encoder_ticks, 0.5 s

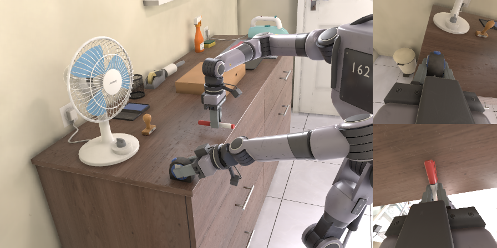R joints 56 76 -60 105 -99 88 -108, 395 -426 888, 0 -1 -100, -71 -70 0, 16. L joints 77 -18 -111 39 -146 12 -113, 607 -211 886, 62 -65 -44, -72 -69 1, 36. Torso joints 368. Camera 861 625 1454, -29 -85 -44, -93 36 -9
2684,2917,1361,3241,925,3053,820,16,2923,1847,780,2496,386,2188,759,36,368

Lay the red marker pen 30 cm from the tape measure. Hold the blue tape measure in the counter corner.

2652,2908,1344,3239,905,3010,830,0,2923,1847,779,2494,388,2187,759,27,367
